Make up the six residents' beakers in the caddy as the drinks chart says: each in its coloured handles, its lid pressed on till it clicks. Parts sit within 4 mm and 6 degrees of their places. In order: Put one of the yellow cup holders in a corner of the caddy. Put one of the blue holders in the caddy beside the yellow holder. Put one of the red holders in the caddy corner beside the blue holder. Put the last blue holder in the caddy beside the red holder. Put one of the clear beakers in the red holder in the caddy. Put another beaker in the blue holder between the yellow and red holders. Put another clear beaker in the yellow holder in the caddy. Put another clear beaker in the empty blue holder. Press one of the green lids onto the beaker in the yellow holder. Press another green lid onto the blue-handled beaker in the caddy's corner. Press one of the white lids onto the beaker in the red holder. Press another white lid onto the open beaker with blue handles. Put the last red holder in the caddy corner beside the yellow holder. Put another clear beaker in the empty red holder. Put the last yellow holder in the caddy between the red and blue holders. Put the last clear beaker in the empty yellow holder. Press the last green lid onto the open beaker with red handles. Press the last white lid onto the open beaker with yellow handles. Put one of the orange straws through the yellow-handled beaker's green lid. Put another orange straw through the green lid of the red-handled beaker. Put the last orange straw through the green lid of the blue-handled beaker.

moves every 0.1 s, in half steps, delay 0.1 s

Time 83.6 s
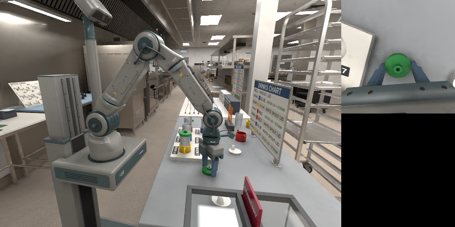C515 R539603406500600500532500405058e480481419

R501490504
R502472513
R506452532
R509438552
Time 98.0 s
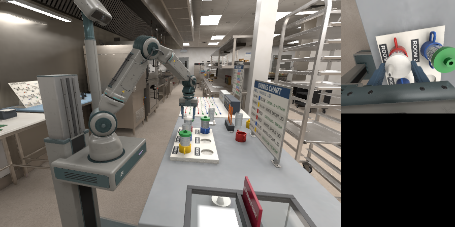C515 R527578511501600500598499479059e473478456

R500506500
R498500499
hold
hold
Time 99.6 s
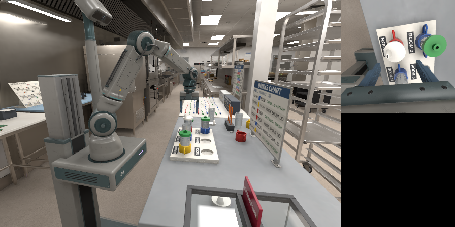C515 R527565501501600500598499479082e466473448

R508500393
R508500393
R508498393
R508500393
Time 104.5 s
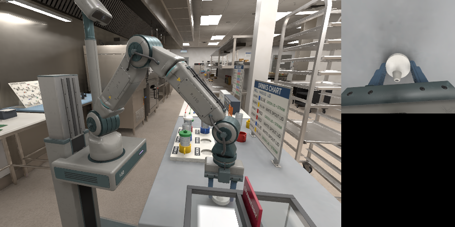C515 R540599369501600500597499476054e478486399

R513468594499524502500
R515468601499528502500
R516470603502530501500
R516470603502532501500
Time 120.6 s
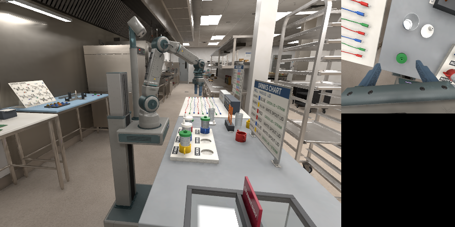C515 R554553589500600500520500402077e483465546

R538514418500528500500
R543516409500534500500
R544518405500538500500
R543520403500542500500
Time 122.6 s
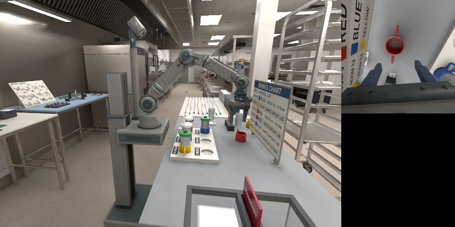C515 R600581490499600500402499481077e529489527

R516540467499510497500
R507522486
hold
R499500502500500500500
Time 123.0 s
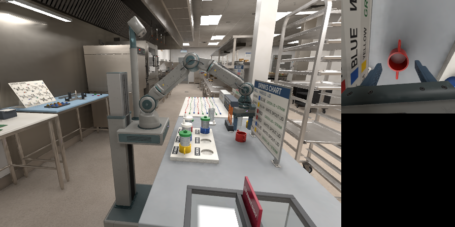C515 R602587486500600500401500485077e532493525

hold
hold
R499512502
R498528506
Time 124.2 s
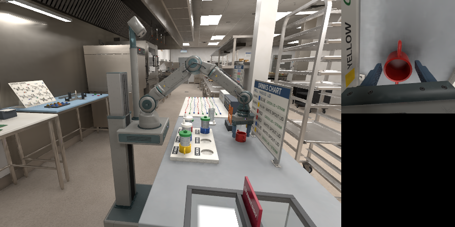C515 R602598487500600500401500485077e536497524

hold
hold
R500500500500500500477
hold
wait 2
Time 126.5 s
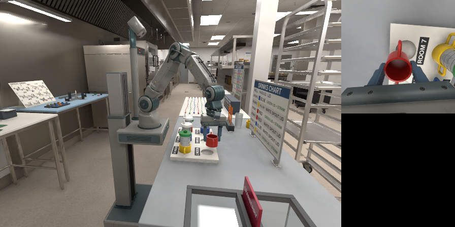C515 R548586444501600500400501500057e511479507

R485520488499500502500
hold
hold
hold
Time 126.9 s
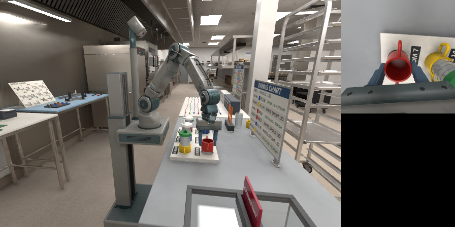C515 R543590440500600500400500500057e511480504

hold
R501508503
R502516505
R502520505
R500518500
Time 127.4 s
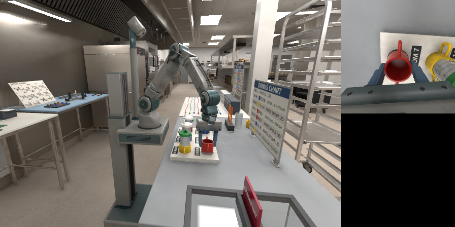C515 R543592441500600500400500500057e511481504

R498516499
R500514500
R500512500
R500510500
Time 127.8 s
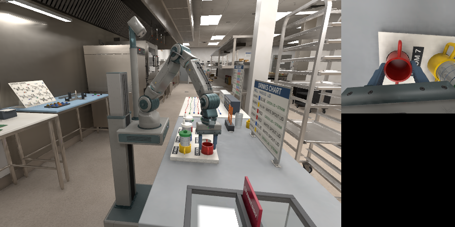C515 R543595441500600500400500500057e513482503

R500506500
hold
hold
R500502500500500500525
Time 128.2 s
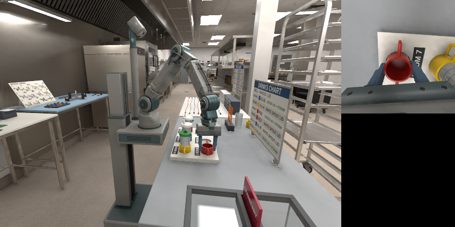C515 R543597441500600500400500500057e513483502

hold
hold
hold
R500486500
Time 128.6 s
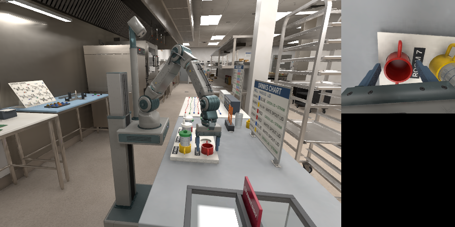C515 R543597441500600500400500500082e513483502

R502466501
R507444509
R518426526
R531418543500498500500
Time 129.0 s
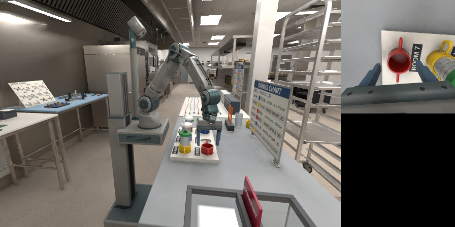C515 R545588443500600500400500500082e511480505

R543424558
R549434564500496500500
R552436567
R552436569502498501500
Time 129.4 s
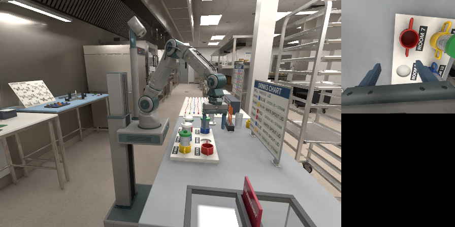C515 R554572455500600499400500498082e506474515

R552436569502496501500
R554436570
R552436569500496500500
R554442570500496500500
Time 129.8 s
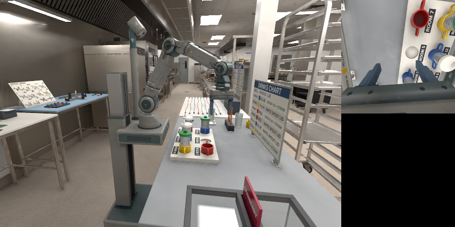C515 R565558471500600500400500496082e502471523

R557450573500496500500
R559464578502496501500
R562482583502496501500
R565496585500496500500
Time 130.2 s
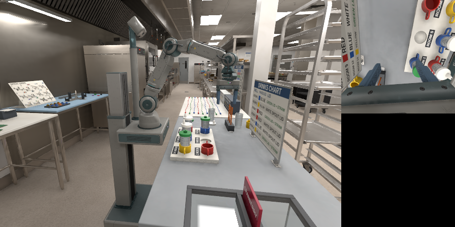C515 R579548490500600500400500492082e504471529

R565500587500496500500
R565500587500496500500
R565502587500496500500
R565502585501496498500
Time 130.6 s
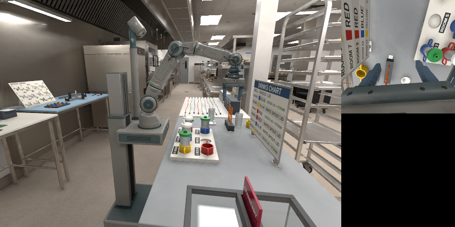C515 R594548509499600500401499489082e512475535

R565500585501496498500
R563500586500496500500
R565502587500496500500
R565502587
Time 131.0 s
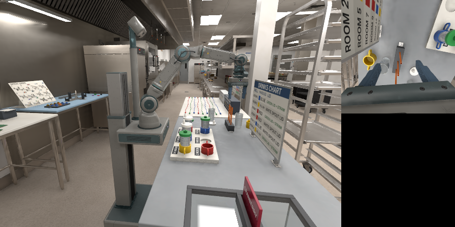C515 R606548525500600499401499487082e519480540

R564504584503496499500
R555524573
R541560553500496500500
R523586531
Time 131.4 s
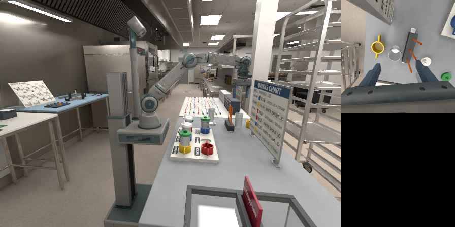C515 R619554544500600500401500484082e532493547

R509596512
R500588500501498498500
R498570499
R498542499
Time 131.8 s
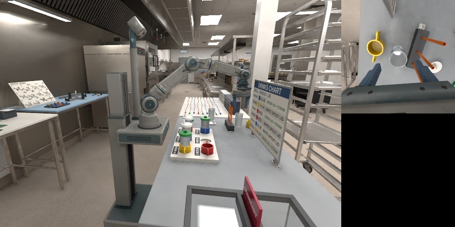C515 R621571545500600500402500483082e535496548

R500516500
hold
hold
hold
R499512502500500500489
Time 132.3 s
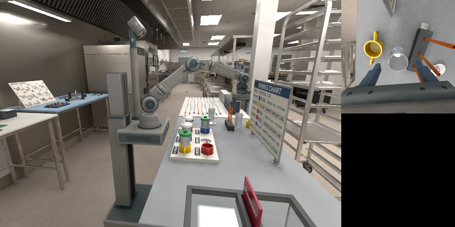C515 R621575545500600500402500483082e535497548

R499528504
R499538502
R498540499
R498534499
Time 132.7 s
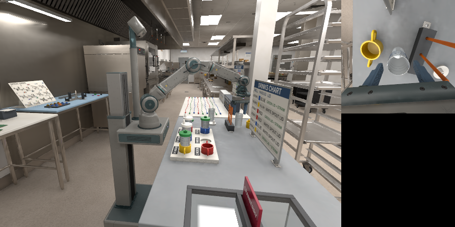C515 R621581545500600500402500482071e536498549

R500526500
R500516500
R500508500
hold
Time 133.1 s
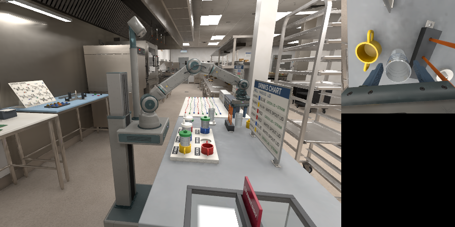C515 R620586545500600500402500482071e537500549

hold
hold
R500500500500500500478
hold
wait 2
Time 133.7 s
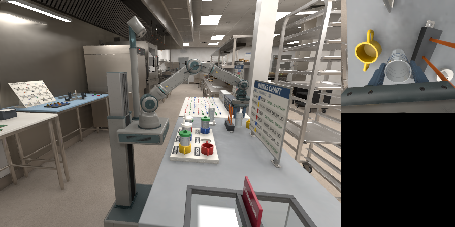C515 R620586546500600500402500482052e538500549

R501488498
R501466498500500500496
R500438500
R498412499
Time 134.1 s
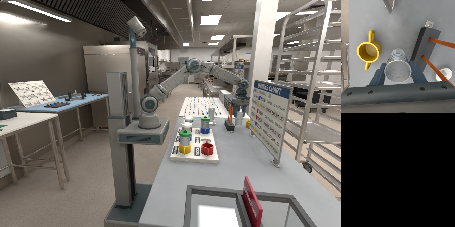C515 R621583545500600500402500482052e537499549

R500396500
R500390500
R500390500
R497390497
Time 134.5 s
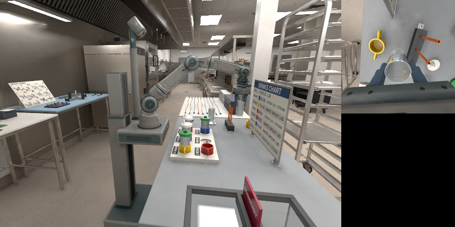C515 R620562545500600500402500483052e533494548

R483408477
R462442446
R445470423
R435488413
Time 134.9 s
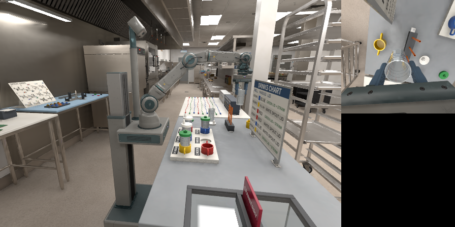C515 R616543540500600500402500483052e529489544

R434496411
R433500413e448460479
R433500413
R433498413
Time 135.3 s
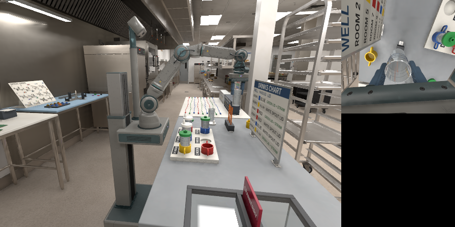C515 R600541518500600500402500483052e514477537

R434498411
R434500411
R436500411
R434498411
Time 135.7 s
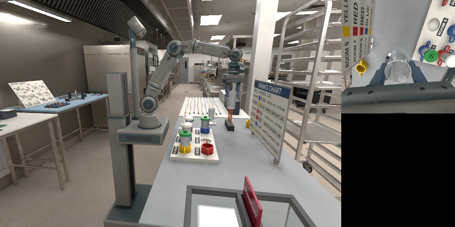C515 R586541499500600500402500483052e505471531

R434502411
R435510413
R436522416
R438534417
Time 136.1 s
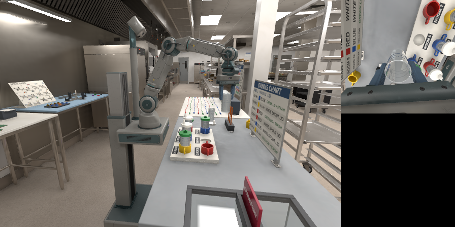C515 R572543480500600500402500482052e499469526

R438542418
R440544419
R441544420
R440544419
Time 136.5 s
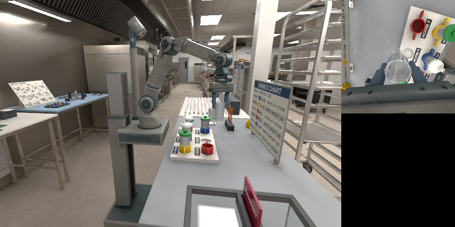C515 R560551464500600500402500482052e499470521

R439546421
R442548424
R454548439
R472546460
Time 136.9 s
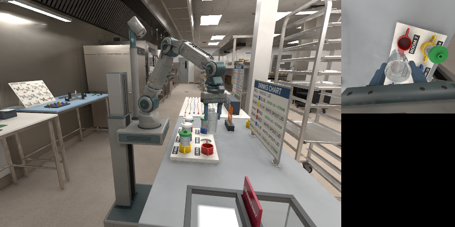C515 R547561447500600500402500483052e501472514

R487536483
R496516494
hold
hold
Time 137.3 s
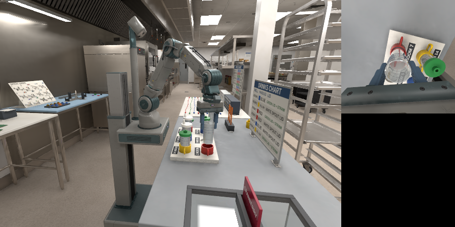C515 R543569441500600500402500482052e503474510

hold
R501510503
R499518502
R499524502
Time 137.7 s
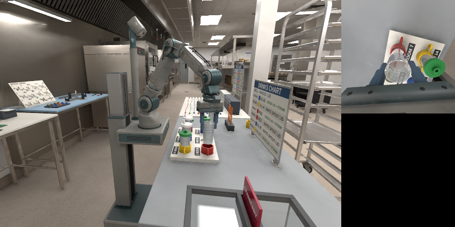C515 R543569441500600500402500483052e503474510

R500526500
R500536500
R500544500
R500540500
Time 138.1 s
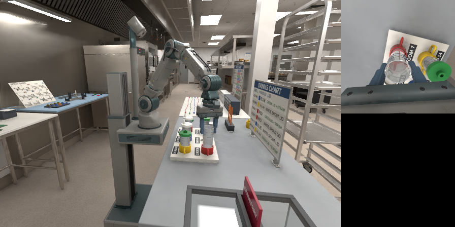C515 R543576441500600500402500482052e505476508

R500530500
R500520500
R500512500
hold
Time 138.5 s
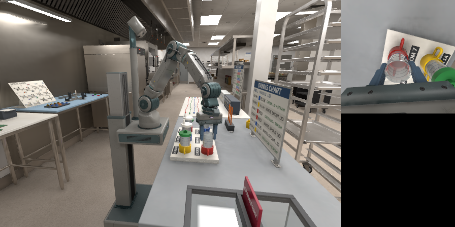C515 R543583441500600500402500483052e508478506

hold
R500500500
hold
R500500500500500500527
hold
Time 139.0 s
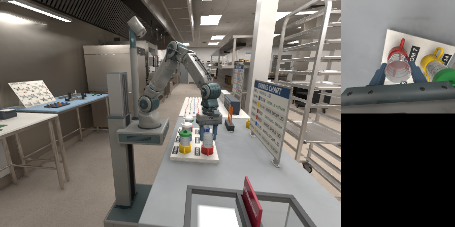C515 R543583441500600500402500482053e508478506

hold
hold
R500496500
R500478500
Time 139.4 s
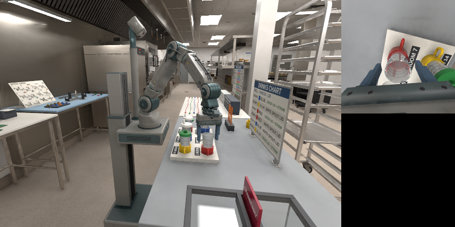C515 R543583441500600500402500482079e508478506

R503456503
R510432514
R520416526502502501500
R532414541502504501500
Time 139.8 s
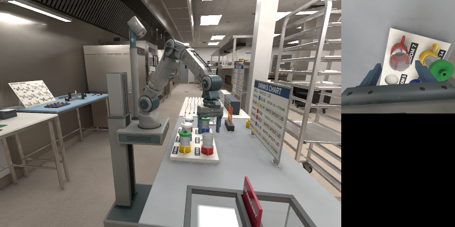C515 R545572443500600500402500483079e505475509

R542424555502504501500
R550442569502506501500
R557462578502506501500
R562482582504506501500
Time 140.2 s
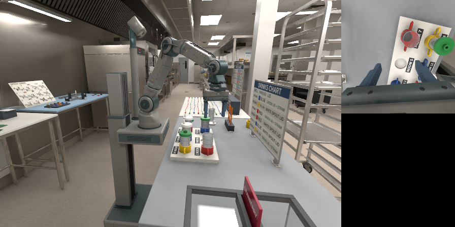C515 R556556458500600501401500487079e500471519

R565494585504506499500
R565500587503506499500
R565500587503506499500
R565500587504506501500
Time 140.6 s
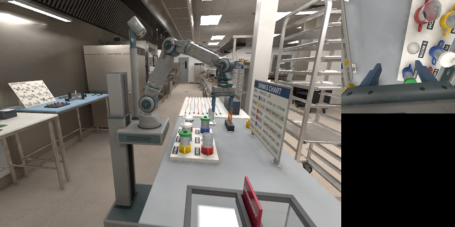C515 R568556475500600503400500491079e502471523

R563502586504506501500
R565500587503506499500
R565500587503508499500
R565500587504508499500
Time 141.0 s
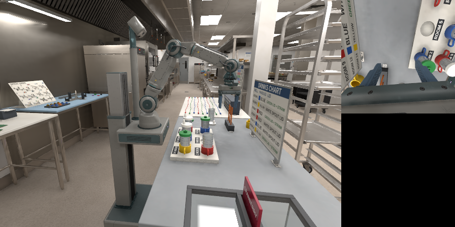C515 R582555494500600505400500496079e507473529

R565500587504506499500
R563500586503506499500e537522532
R563502586503508499500
R565502587504508499500
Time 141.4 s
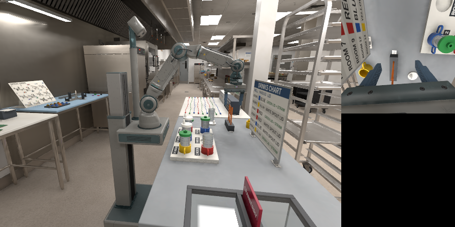C515 R596556513500600507400500502079e514477535

R565500585504506499500
R565500585503506499500
R565500587503506499500
R565502587503506499500
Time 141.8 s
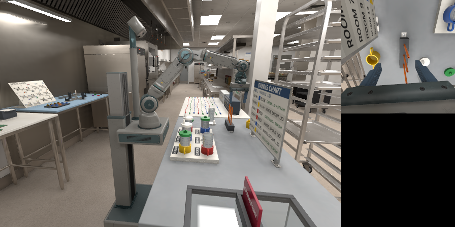C515 R612556535501600510400500508079e526486543

R565506580504508499500
R567524562504508499500
R569544539503506499500
R566566506503504499500
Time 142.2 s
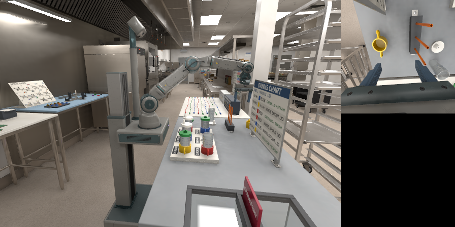C515 R625559548501599512401500513079e535496546

R557582482503504499500
R551588469503506499500
R546584472503504499500
R533570480503502499500
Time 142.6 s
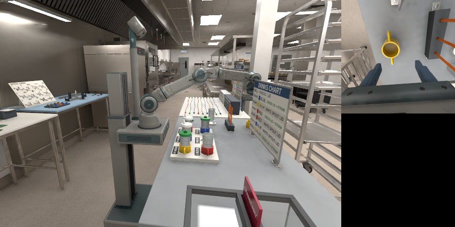C515 R637576545502599513401499516079e548514543

R519552488501502498500
R508526494
hold
R500498500
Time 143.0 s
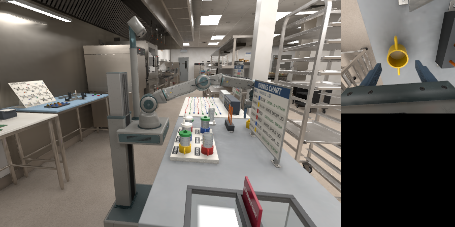C515 R641586542502599514401500517079e552525540

R499498502
hold
R501500498
R501506498
